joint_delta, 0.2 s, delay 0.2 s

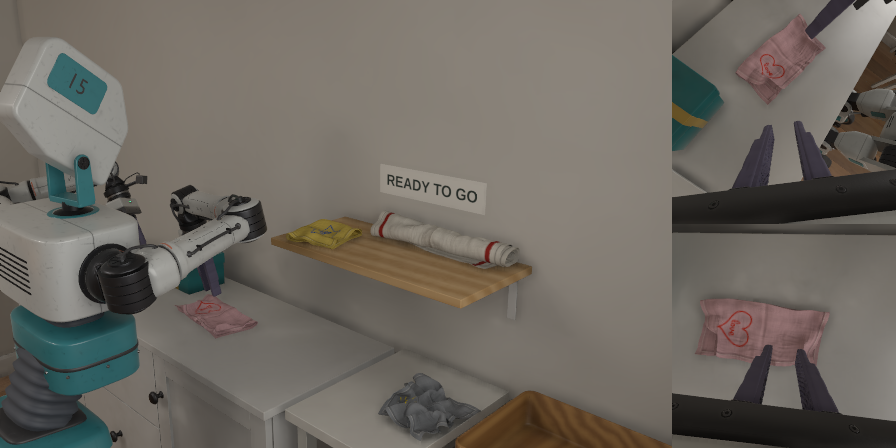R joints 99 -4 -95 81 -93 85 94, 460 95 149, 22 -1 -97, -14 -99 -2, 34. L joints 78 84 -67 107 -65 86 -20, 401 333 199, 9 -46 -89, -71 -65 27, 30. Torso joints 306. Base. Camera -529 -1360 839, 68 68 -29, 71 -71 -1

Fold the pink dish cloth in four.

R500448496430498506480500 L486534504454562522333500 B500500500
